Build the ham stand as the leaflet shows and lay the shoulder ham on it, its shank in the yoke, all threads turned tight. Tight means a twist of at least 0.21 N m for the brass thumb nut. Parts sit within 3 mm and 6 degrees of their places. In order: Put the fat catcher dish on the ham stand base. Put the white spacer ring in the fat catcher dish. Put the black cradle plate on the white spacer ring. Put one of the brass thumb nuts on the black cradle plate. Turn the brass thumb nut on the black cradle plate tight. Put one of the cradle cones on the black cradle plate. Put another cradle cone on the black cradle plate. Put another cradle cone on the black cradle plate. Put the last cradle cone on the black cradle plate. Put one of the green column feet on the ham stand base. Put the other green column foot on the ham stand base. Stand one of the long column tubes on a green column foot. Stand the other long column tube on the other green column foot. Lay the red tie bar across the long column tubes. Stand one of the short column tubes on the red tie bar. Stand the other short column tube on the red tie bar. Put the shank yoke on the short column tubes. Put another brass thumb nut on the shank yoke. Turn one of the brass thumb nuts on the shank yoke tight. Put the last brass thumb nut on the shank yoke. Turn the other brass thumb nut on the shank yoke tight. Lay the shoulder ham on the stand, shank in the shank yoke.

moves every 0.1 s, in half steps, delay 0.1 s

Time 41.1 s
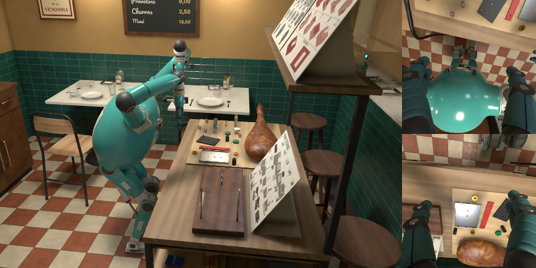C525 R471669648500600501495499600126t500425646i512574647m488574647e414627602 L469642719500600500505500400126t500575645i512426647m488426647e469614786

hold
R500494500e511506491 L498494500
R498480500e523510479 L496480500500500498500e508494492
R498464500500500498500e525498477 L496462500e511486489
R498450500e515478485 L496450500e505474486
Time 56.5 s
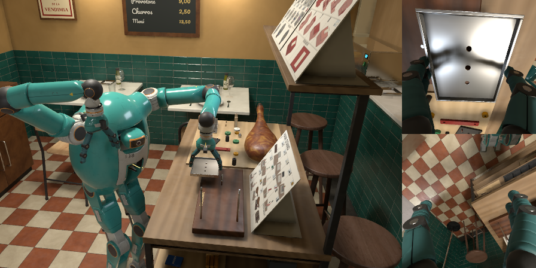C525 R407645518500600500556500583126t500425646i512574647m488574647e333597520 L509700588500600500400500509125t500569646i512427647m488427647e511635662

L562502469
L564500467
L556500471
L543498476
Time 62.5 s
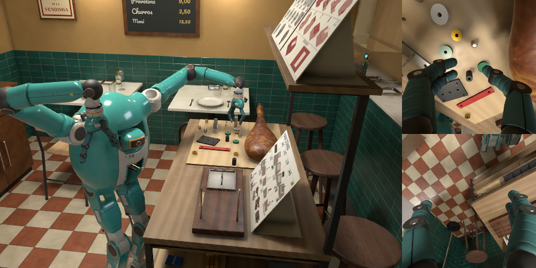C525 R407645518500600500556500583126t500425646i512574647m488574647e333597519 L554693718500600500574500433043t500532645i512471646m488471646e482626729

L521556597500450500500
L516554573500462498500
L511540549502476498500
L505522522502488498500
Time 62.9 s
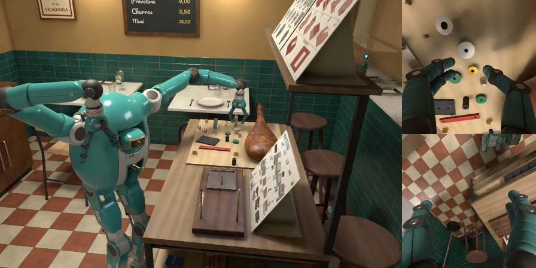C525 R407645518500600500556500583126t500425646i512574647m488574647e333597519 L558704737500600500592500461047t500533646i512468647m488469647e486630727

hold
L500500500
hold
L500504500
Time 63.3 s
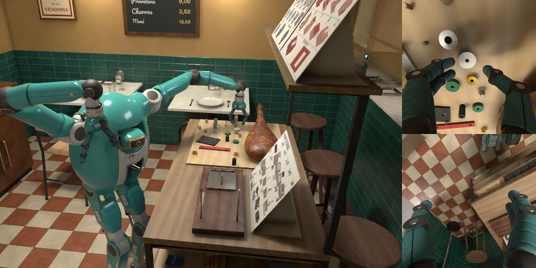C525 R407645518500600500556500583126t500425646i512574647m488574647e333597519 L558705739501600500593500464047t500533646i512468647m488468647e486631727

L498526498
L496548498
L498550498
L500538498
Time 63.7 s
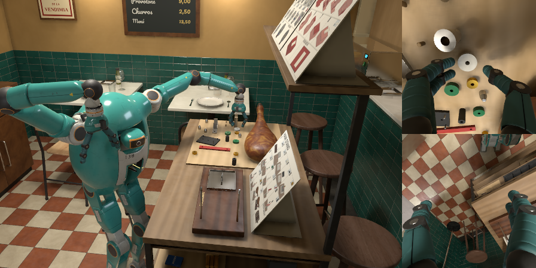C525 R407646518500600500556500583126t500425646i512574647m488574647e333597519 L557712738500600500593500464047t500533646i512468647m488468647e488633726

L500522500
hold
hold
hold
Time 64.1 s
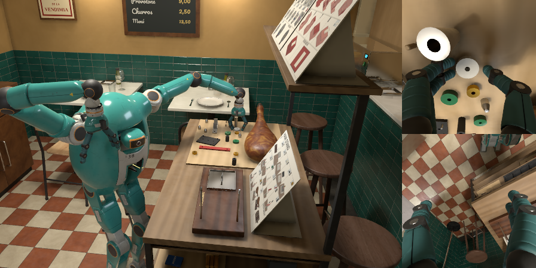C525 R407645518500600500556500583126t500425646i512574647m488574647e333597519 L558716738501600500593500464047t500533646i512468647m488468647e488634726

Lt500495500i500504500m500504500
Li500505500m500505500
Lt500495500i500505500m500505500
L500500500t500495500i500505500m500505500
Lt500495500i500505500m500505500
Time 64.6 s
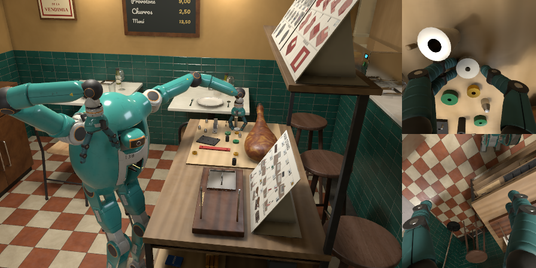C525 R407645518500600500556500583126t500425646i512574647m488574647e333597519 L557716738500600500593500464038t500528646i512473647m488473647e488634726

Lt500495500i500505500m500505500
Lt500499500i500501500m500502500
Lt500496498i500502499m500502499
Lt500493497i500505498m500505498
Lt500490497i500507498m500507498
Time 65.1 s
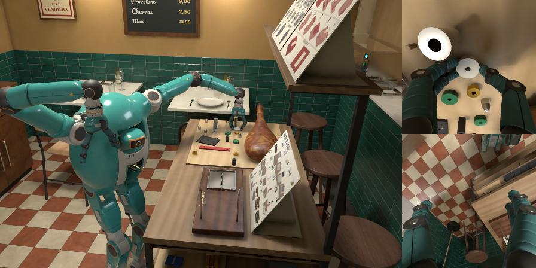C525 R407645518500600500556500583126t500425646i512574647m488574647e333597519 L557716738501600500593500464033t500525646i512475647m488475647e488634726

L500498500
L500482500
L500464496
L495448478
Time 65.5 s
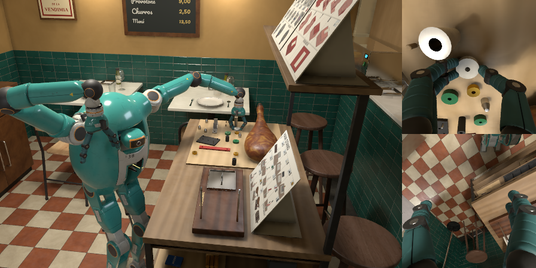C525 R407645518500600500556500583126t500425646i512574647m488574647e333597519 L558713738501600500593500464031t500524645i512475646m488476646e487632727

L489440451
L482450419500500502500
L478468395
L475484380
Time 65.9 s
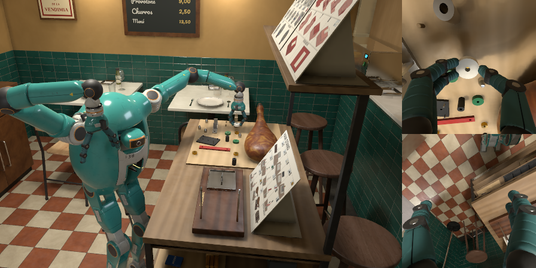C525 R407645518500600500556500583126t500425646i512574647m488574647e333597519 L555703725500600500593500464031t500524645i512476646m488476646e483627729

L473490378
L475492378
L475492378500498500500
L473492378
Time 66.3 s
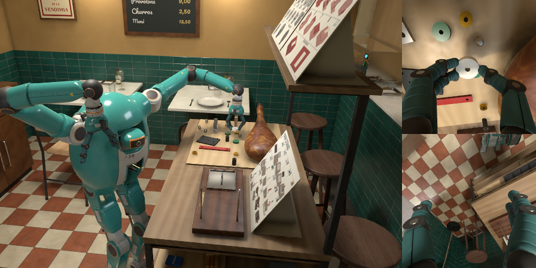C525 R407645518500600500556500583126t500425646i512574647m488574647e333597519 L550700699501600501593500464031t500524645i512476646m488476646e484626728

L473492378
L475492378
L475492378e544512458
L475492378e545508450
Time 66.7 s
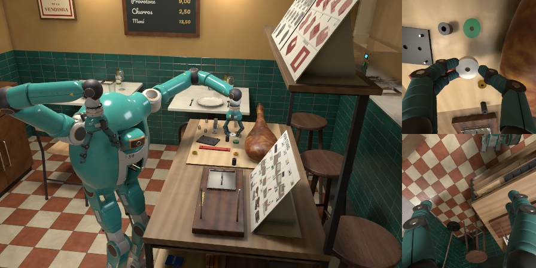C525 R407645518500600500556500583126t500425646i512574647m488574647e333597520 L544699673501600501593500465031t500524645i512476646m488476646e492629721

L473492378
L471496380500500502500
L475490378
L473492380
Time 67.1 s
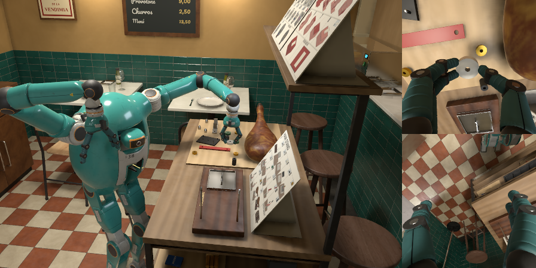C525 R407645518500600500556500583126t500425646i512574647m488574647e333597519 L539697647501600501594500465031t500524645i512476646m488476646e502632707

L473494378
L475492380500498500500e535506406
L475492380e529502401
L473492378
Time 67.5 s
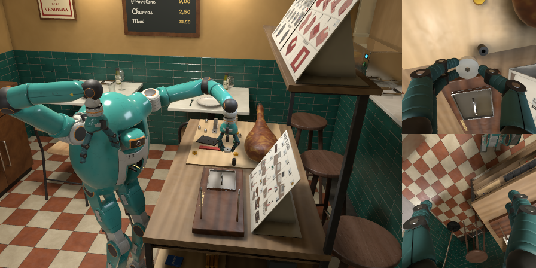C525 R407645518500600500556500583126t500425646i512574647m488574647e333597519 L533696621500600501594500465031t500524645i512476646m488476646e510634687

L473494378
L473492378
L472494382
L474500386
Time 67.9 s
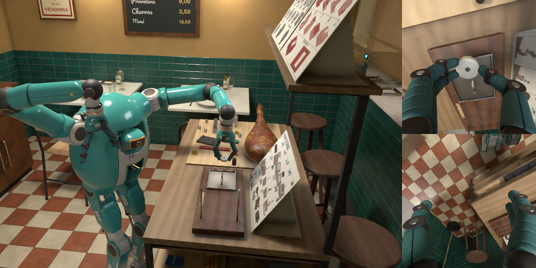C525 R407645518500600500556500583126t500425646i512574647m488574647e333598519 L528694594500600501594500466031t500524645i512476646m488476646e512636663

L478508399
L484520425
L491526453498498498500
L495520480
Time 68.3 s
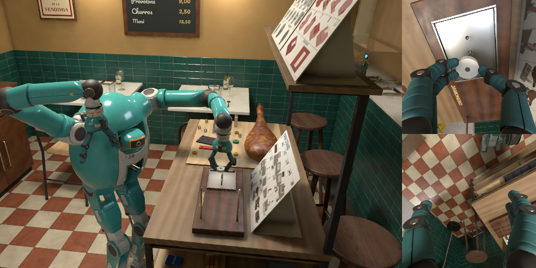C525 R407646518500600500556500583126t500425646i512574647m488574647e333598519 L524697575500600501594500466031t500524645i512476646m488476646e509638646

L498508494
hold
hold
L507504514500500502500
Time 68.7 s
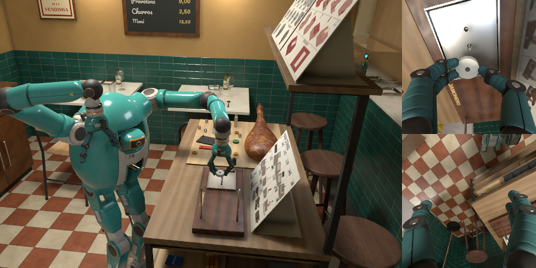C525 R407645518500600500556500583126t500425646i512574647m488574647e333598519 L524699573501600500594499466031t500524645i512476646m488476646e509639646

L512506529
L514508533500500502500
L513508527500500502500
L509508515
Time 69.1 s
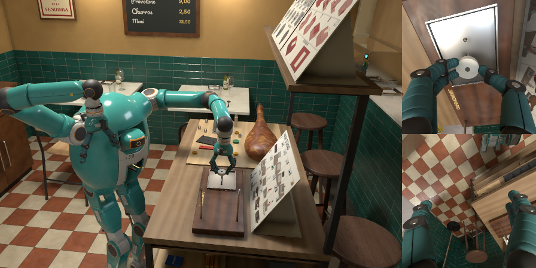C525 R407645518500600500556500583126t500425646i512574647m488574647e333598519 L526700579499600500594501466031t500524645i512476646m488476646e511640651

L504508504
L500512500
L500516500
L500520500
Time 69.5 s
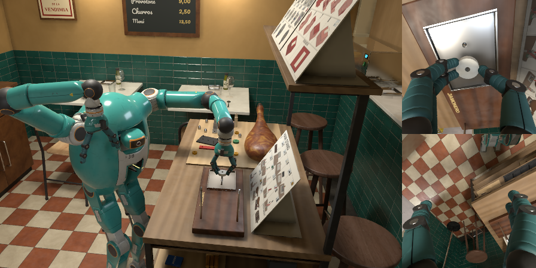C525 R407645518500600500556500583126t500425646i512574647m488574647e333598519 L527703580499600500594501466031t500524645i512476646m488476646e511641652

L500524500
L500528500
L500528500
L500522500
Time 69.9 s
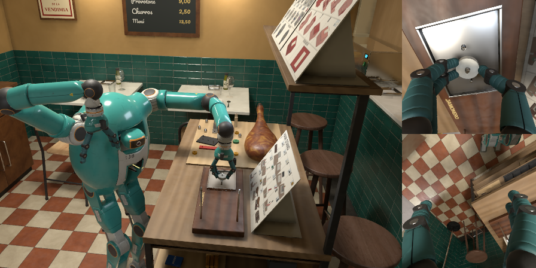C525 R407645518500600500556500583126t500425646i512574647m488574647e333598519 L527708580499600500594501466031t500524645i512476646m488476646e511644651

L500516500
L500508500
hold
hold
Lt500496499i500503499m500504499
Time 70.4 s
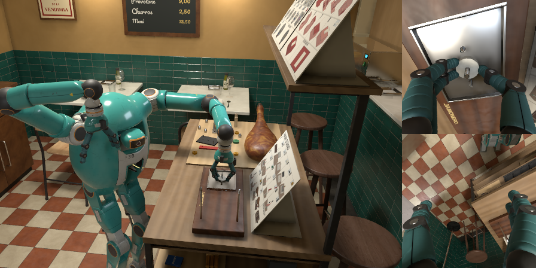C525 R407645518500600500556500583126t500425646i512574647m488574647e333598519 L527710580499600500594501466033t500524645i512475646m488475647e511645651

Lt500499500i500501500m500501500
Lt500502500i500498500m500498500
Lt500503500i500497500m500497500
Lt500504500i500496500m500496500
Lt500509500i500493500m500493500
L500502500t500510500i500495500m500492500
Lt500510500i500496500m500493500
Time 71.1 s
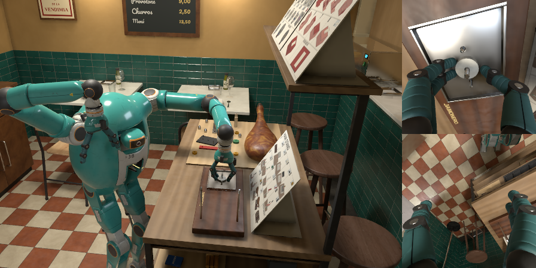C525 R407645518500600500556500583126t500425646i512574647m488574647e333598519 L527710580499600500594501466046t500532645i512469646m488468647e511645651

Li500497500m500495500
Lt500504501m500496500
L500488500t500500501m500499500
L500464500t500497500i500502500m500503500
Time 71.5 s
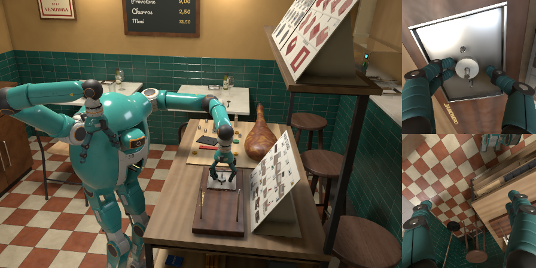C525 R407646518500600500556500583126t500425646i512574647m488574647e333598519 L527710580499600501594501466055t500538646i512466646m488464646e511645651

L502444500t500493499i500506499m500507499
L500442500t500491498i500508499m500508499
L500458500t500500501i500499500m500500501
Lt500503501i500496501m500498501
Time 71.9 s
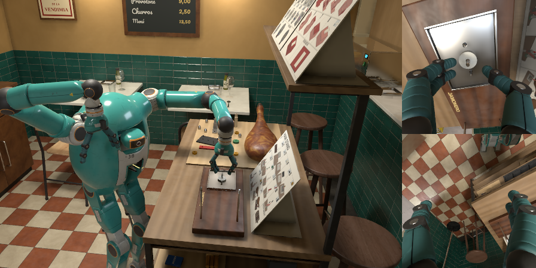C525 R407645518500600500556500583126t500425646i512574647m488574647e333598519 L527699580499600500594501466042t500530645i512472646m488470646e511639652

L502496500
L500500500
Lm500499500
L497496512t500508500i500492500m500492500
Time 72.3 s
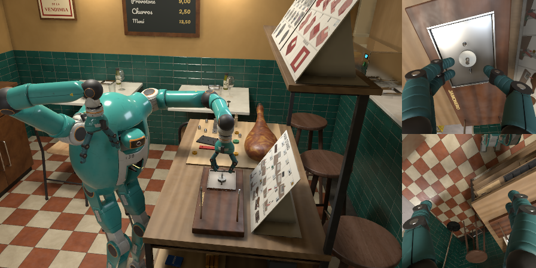C525 R407645518500600500556500583126t500425646i512574647m488574647e333598519 L527698580499600500594501466049t500534646i512468647m488468647e511639652

L496492536t500516500i500483500m500483500
L492486566500502500500t500523500i500476500m500476500
L489484596t500526500i500474500m500473500e507478599
L486484615500502502500t500524500i500477500m500477500e500476616
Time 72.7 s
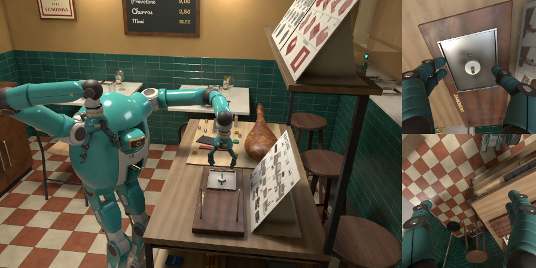C525 R407645518500600500556500583126t500425646i512574647m488574647e333598519 L525696593500600500594500465095t500557646i512444647m488444648e512636666

L485488623500504502500t500515500i500485500m500485500
L485490623t500507500i500490499m500490499
L485492623502502500500t500505499
L485492625502502500500t500503499
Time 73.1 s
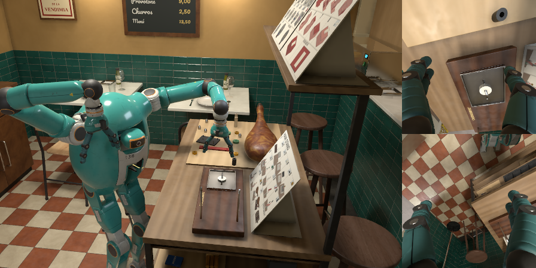C525 R407646518500600501556500583126t500425646i512574647m488574647e333598519 L521693620500600500593500464126t500573646i512428647m488427647e508632692

L485496625
L485500625500502500500
L485500625500504500500
L483502625
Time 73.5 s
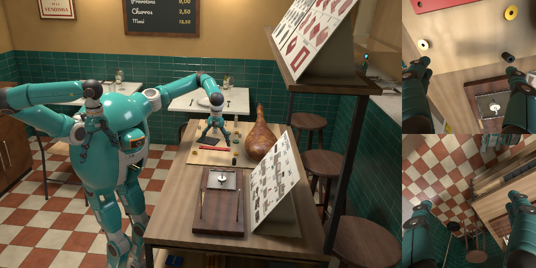C525 R407645518500600500556500583126t500425646i512574647m488574647e333598519 L518693647500600500592500462126t500574645i512427647m488426647e494628717

L483506625
L485508625502502500500
L485510625500504500500
L485512621e401474553
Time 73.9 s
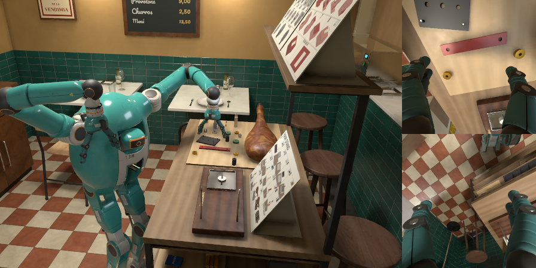C525 R407645518500600500556500583126t500425646i512574647m488574647e333598519 L514694674500600500592500460126t500574645i512427647m488426647e473620734

L486514615502502500500e410482541
L489516598502502500500
L492516574
L496508544
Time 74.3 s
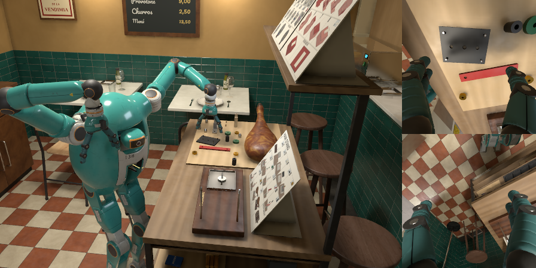C525 R407645518500600500556500583126t500425646i512574647m488574647e333598519 L511697695500600500591500459126t500574645i512427647m488426647e457617740

L497504518
L500502504
hold
hold
L500518500
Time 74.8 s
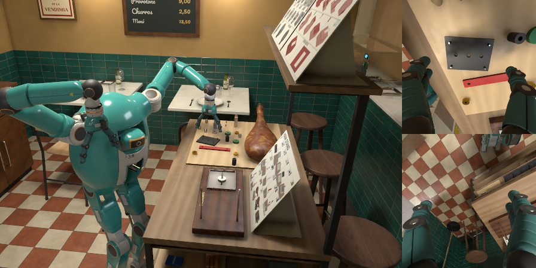C525 R407645518500600500556500583126t500425646i512574647m488574647e333598519 L510698697500600500591500459126t500574645i512427647m488426647e455617740

L500540498
L500556498
L500562498
L500560498
